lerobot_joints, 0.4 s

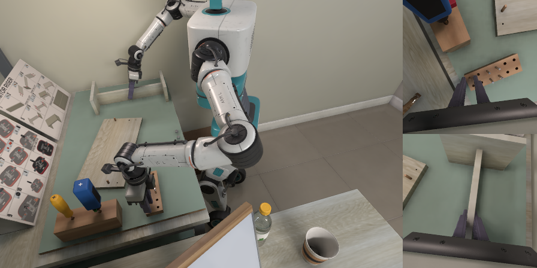R joints 92 20 -127 76 -89 37 30, 596 -104 799, 30 17 -94, 50 -87 0, 16. L joints 98 121 -120 118 75 -72 16, 195 532 822, 0 0 -100, 25 -97 0, 23. Torso joints 382. Base. Camera -105 863 1534, 20 -69 -69, -97 -25 -4
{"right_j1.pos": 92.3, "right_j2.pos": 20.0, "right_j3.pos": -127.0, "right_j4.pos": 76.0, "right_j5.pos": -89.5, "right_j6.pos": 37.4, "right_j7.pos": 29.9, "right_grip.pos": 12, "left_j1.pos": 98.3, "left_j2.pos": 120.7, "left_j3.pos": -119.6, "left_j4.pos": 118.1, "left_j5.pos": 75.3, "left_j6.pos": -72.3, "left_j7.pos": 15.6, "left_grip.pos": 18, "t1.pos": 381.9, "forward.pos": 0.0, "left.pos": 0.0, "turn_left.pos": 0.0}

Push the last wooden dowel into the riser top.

{"right_j1.pos": 92.1, "right_j2.pos": 20.1, "right_j3.pos": -126.7, "right_j4.pos": 75.6, "right_j5.pos": -88.9, "right_j6.pos": 37.4, "right_j7.pos": 29.2, "right_grip.pos": 0, "left_j1.pos": 98.0, "left_j2.pos": 119.4, "left_j3.pos": -122.0, "left_j4.pos": 117.1, "left_j5.pos": 74.2, "left_j6.pos": -69.7, "left_j7.pos": 16.5, "left_grip.pos": 18, "t1.pos": 381.9, "forward.pos": -0.2, "left.pos": 0.0, "turn_left.pos": 0.0}
